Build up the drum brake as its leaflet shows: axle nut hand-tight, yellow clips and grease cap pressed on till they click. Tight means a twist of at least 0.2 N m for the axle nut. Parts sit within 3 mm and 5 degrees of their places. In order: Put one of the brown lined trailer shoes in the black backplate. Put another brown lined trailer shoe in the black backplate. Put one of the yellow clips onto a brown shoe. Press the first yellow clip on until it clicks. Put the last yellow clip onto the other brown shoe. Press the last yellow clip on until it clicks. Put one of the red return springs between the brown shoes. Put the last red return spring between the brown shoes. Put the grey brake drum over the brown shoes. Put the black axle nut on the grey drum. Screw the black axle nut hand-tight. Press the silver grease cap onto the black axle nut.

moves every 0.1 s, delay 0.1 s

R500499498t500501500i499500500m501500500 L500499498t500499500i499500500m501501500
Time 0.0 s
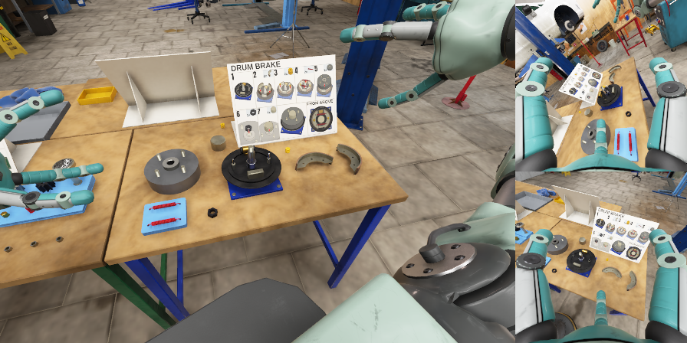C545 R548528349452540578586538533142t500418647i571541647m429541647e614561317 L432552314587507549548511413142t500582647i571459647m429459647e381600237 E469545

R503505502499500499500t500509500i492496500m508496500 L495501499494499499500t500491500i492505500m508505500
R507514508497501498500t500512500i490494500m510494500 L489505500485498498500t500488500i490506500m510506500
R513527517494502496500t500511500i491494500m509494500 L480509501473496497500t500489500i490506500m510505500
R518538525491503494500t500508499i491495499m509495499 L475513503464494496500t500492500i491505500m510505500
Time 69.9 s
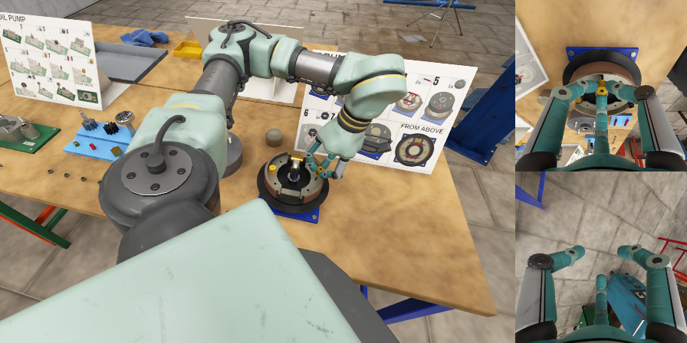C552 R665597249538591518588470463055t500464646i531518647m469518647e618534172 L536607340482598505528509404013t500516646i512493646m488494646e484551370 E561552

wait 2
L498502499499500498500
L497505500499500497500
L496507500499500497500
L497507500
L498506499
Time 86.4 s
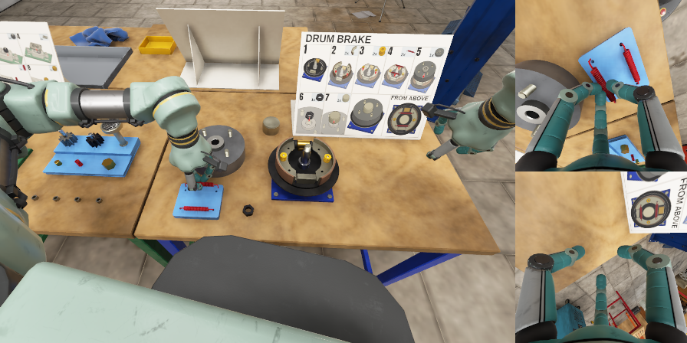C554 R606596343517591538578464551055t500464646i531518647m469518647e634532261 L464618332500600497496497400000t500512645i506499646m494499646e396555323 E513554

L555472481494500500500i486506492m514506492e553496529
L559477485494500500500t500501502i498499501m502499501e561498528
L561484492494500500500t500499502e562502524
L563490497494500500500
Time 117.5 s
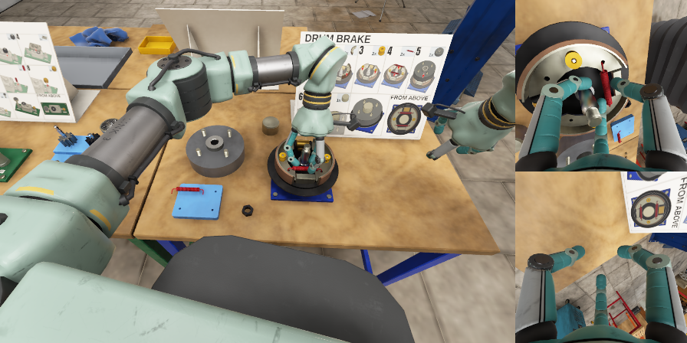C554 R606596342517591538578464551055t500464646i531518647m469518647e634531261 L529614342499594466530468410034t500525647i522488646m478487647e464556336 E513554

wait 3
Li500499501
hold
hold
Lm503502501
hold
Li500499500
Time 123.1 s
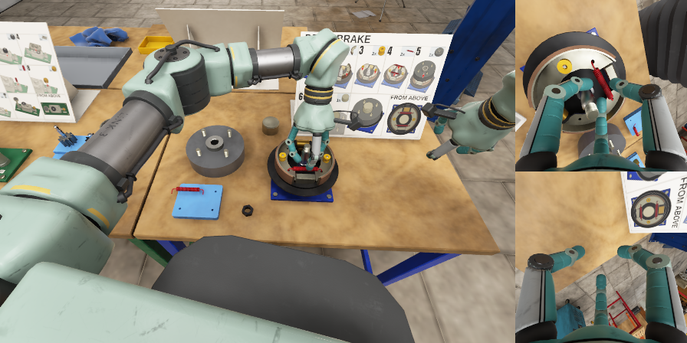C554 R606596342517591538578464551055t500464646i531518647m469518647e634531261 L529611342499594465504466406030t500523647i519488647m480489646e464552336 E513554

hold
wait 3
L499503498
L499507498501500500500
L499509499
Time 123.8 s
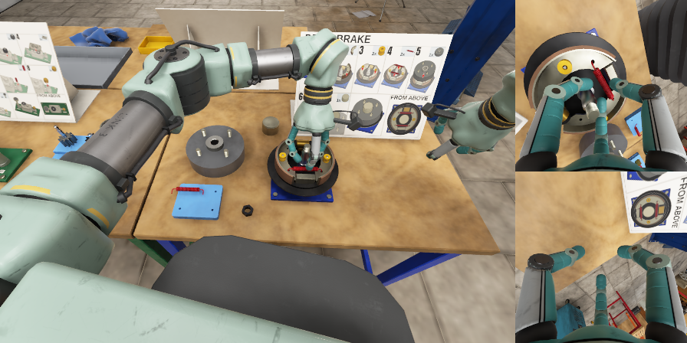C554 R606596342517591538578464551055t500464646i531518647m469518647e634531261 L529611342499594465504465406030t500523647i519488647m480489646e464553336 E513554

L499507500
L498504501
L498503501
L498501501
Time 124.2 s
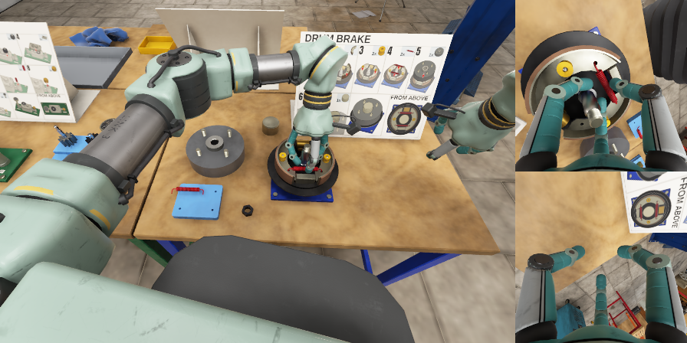C554 R606596342517591538578464551055t500464646i531518647m469518647e634531261 L529614343499594466504466406030t500523647i519488647m480489646e464554336 E513554

hold
hold
hold
L499498499t500502500i502499500m498499500
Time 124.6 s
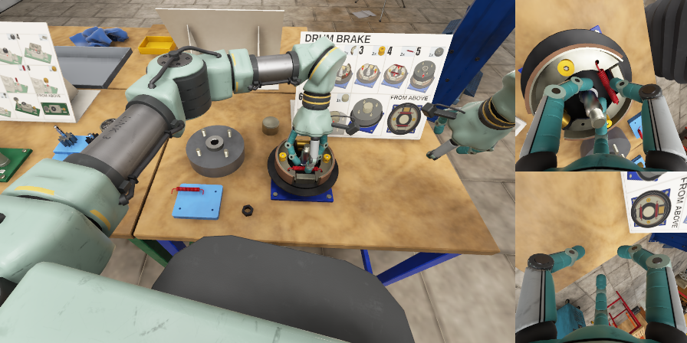C554 R606596342517591538578464551055t500464646i531518647m469518647e634531261 L529615343499594466504466406030t500523647i519488647m480489646e464554336 E513554

hold
L499497498500497502500
L499497497500493503500
L499497496500487505500e504504499
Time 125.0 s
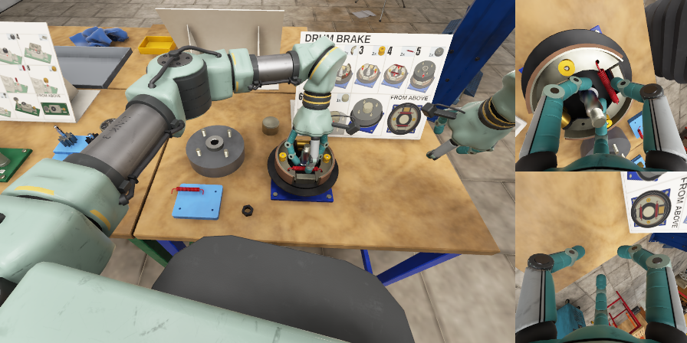C554 R606596342517591538578464551055t500464646i531518647m469518647e634531261 L529614343498594466506466406034t500525647i521487647m478488646e465554336 E513554

L498498496500483506500e502507499
L498499497500483506500
L498498498501487504500
L498499499501493502500
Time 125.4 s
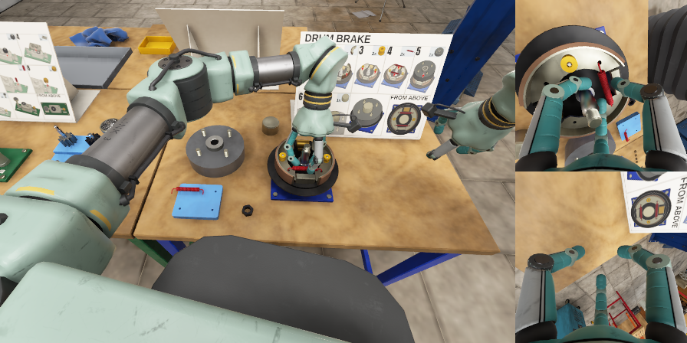C554 R606596342517591538578464551055t500464646i531518647m469518647e634531261 L529614342498594466526467409034t500525647i521487647m478488646e464556336 E513554

hold
L499499499500499500500
hold
hold
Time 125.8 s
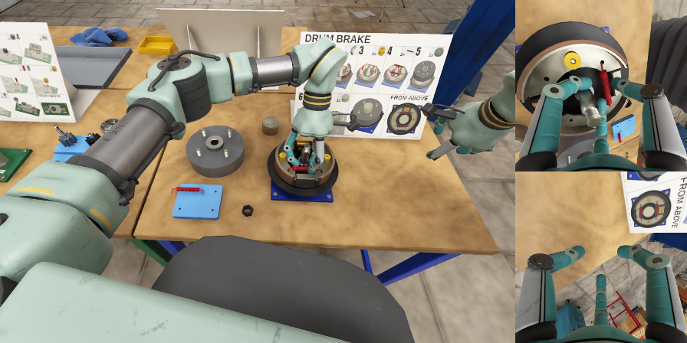C554 R606596342517591538578464551055t500464646i531518647m469518647e634531261 L529614342499594466530468410034t500525647i521488647m478488646e464556336 E513554

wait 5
Lm503501501
hold
Lm503502501
Lm503502501
Lm503502501
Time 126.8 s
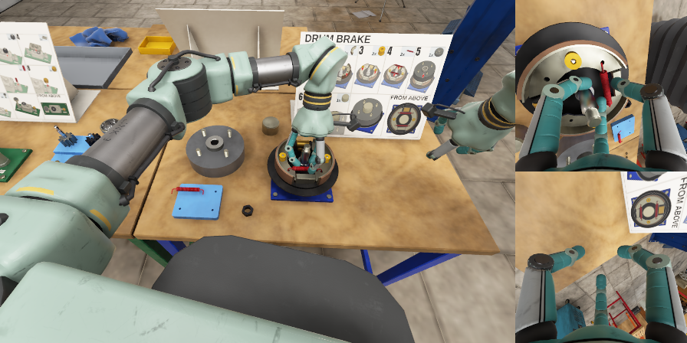C554 R606596342517591538578464551055t500464646i531518647m469518647e634531261 L529614342499594466530468410032t500525647i521488647m481489648e464556336 E513554

Lm503502501
Lm504502500
Lm505503499
Lm506503498
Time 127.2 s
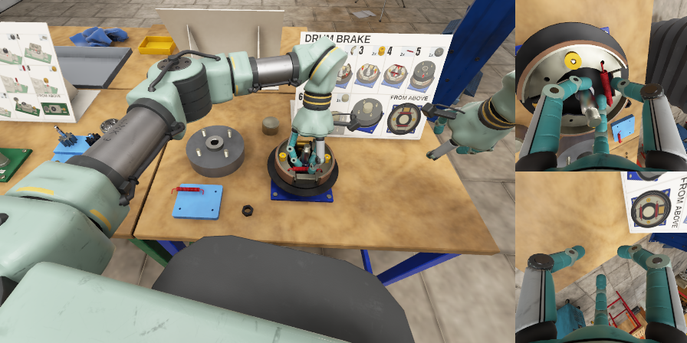C554 R606596342517591538578464551055t500464646i531518647m469518647e634531261 L529614342499594466530468410029t500525647i521488647m485492648e464556336 E513554

hold
hold
hold
hold
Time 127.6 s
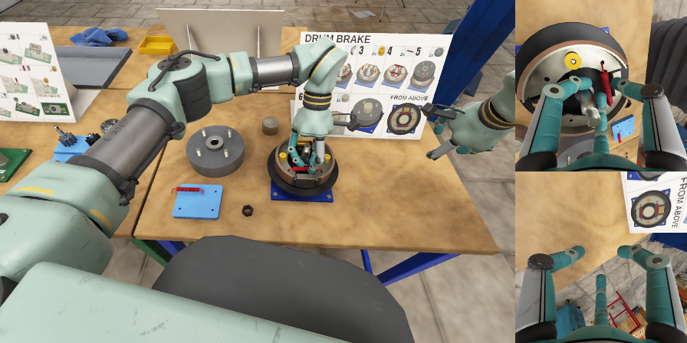C554 R606596342517591538578464551055t500464646i531518647m469518647e634531261 L529614342499594466530468410026t500525647i521488647m489494647e464556336 E513554

hold
Lm504503499
hold
Lm504503499
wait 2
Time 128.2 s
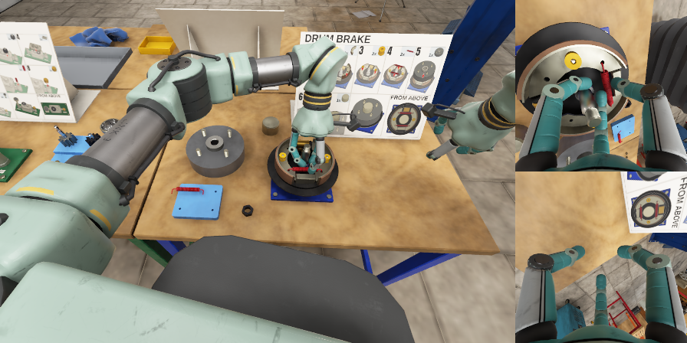C554 R606596342517591538578464551055t500464646i531518647m469518647e634531261 L529614342499594466530468410022t500525647i521488647m493496646e464556336 E513554

hold
Lm501500500
hold
hold
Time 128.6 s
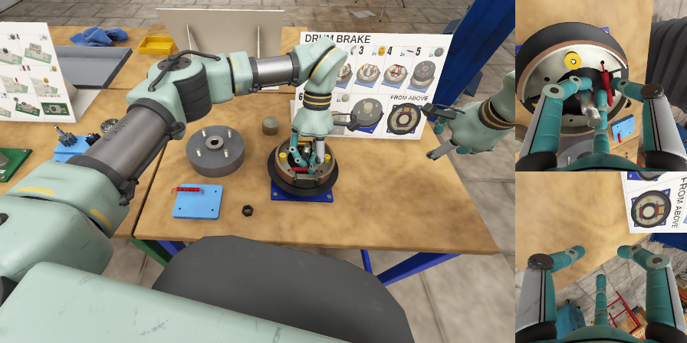C554 R606596342517591538578464551055t500464646i531518647m469518647e634531261 L529614342499594466530468410022t500525647i521488647m494497646e464556336 E513554

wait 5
Lm501501499
hold
hold
Lm501501499
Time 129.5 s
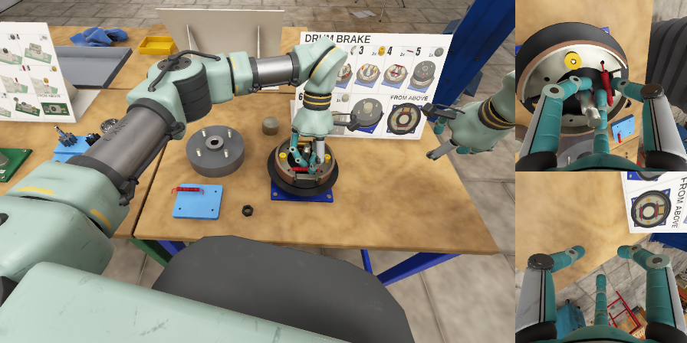C554 R606596342517591538578464551055t500464646i531518647m469518647e634531261 L529614342499594466530468410021t500525647i521488647m495497645e464556336 E513554

hold
hold
hold
hold
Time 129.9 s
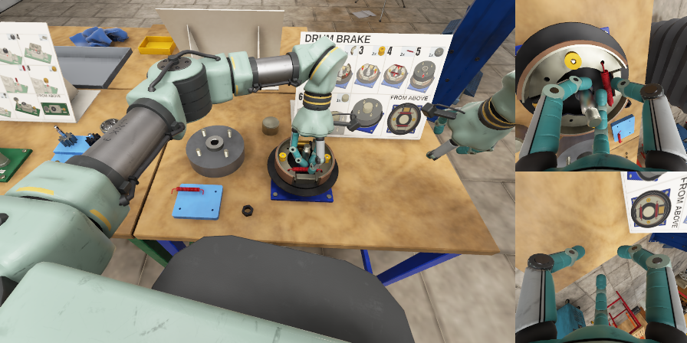C554 R606596342517591538578464551055t500464646i531518647m469518647e634531261 L529614342499594466530468410020t500525647i521488647m496498644e464556336 E513554

hold
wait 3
Lm499499501
hold
hold
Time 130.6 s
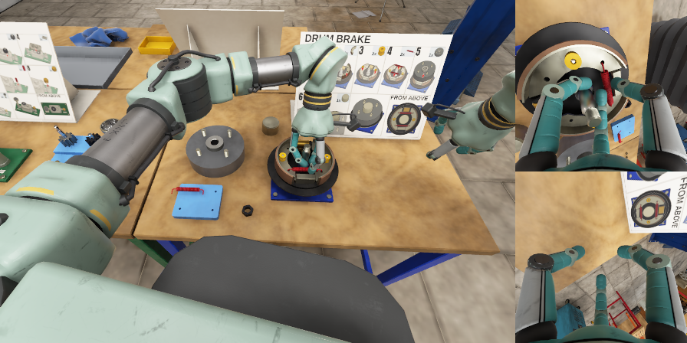C554 R606596342517591538578464551055t500464646i531518647m469518647e634531261 L529614342499594466530468410021t500525647i521488647m496498645e464556336 E513554

hold
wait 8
Lm502501498
hold
Lm502501498
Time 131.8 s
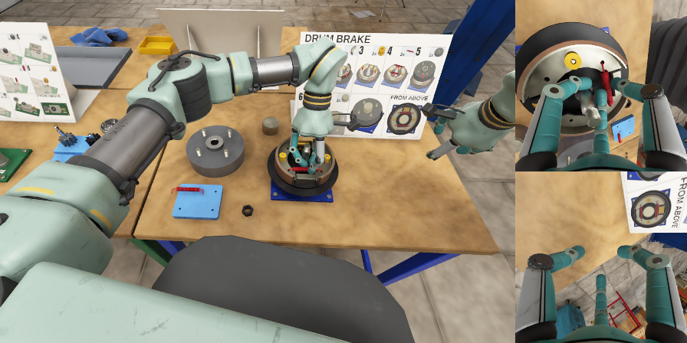C554 R606596342517591538578464551055t500464646i531518647m469518647e634531261 L529614342499594466530468410020t500525647i521488647m497498644e464556336 E513554

hold
hold
hold
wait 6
L498493500
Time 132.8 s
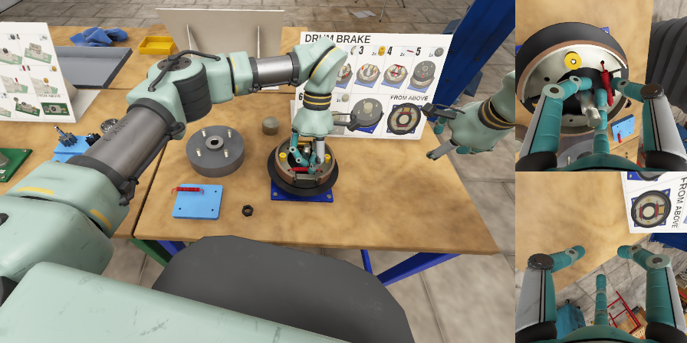C554 R606596342517591538578464551055t500464646i531518647m469518647e634531261 L529614342499594466530468410019t500525647i521488647m497498643e464556336 E513554

L499486501
L499476500
L499471498
L499471497
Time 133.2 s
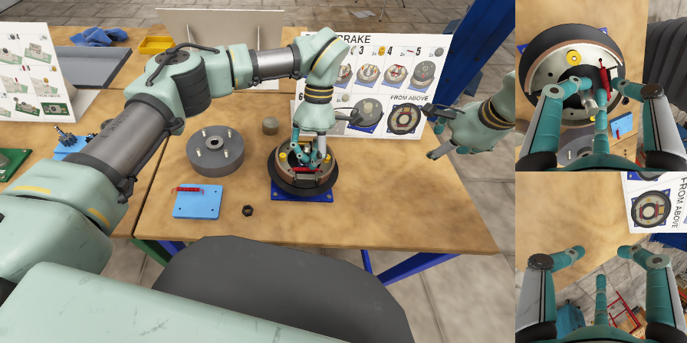C554 R606596342517591538578464551055t500464646i531518647m469518647e634531261 L529608342499594466530468410019t500525647i521488647m497498643e464552336 E513554

L498473497
L498479498
L498484498
L499491498
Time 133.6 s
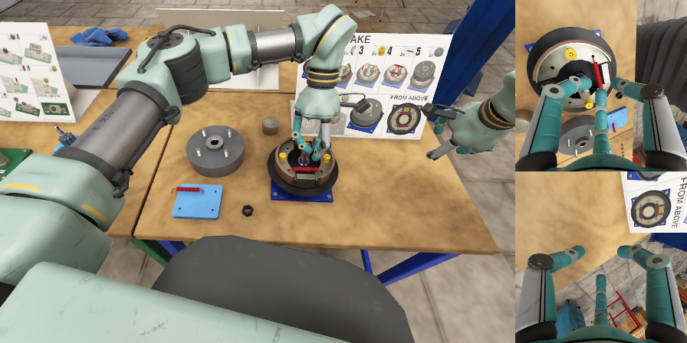C554 R606596342517591538578464551055t500464646i531518647m469518647e634531261 L529600342499594466530468410019t500525647i521488647m497498643e464546336 E513554

hold
L499498499
hold
hold
L494494489501491503500t500498500i499501500m486492503
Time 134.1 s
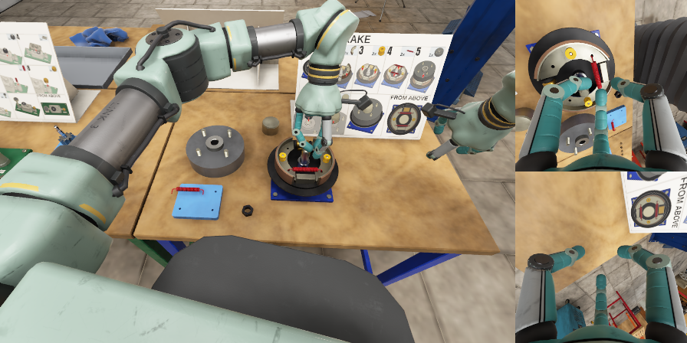C554 R606596342517591538578464551055t500464646i531518647m469518647e634531261 L529599342499594466530468410019t500525647i521488647m497498643e464546336 E513554

L489490479503481506500m483490504
Re499502503 L480486469505469510500e475507504
L473487466506461513500e471510504
L463494472506455514500e464516503
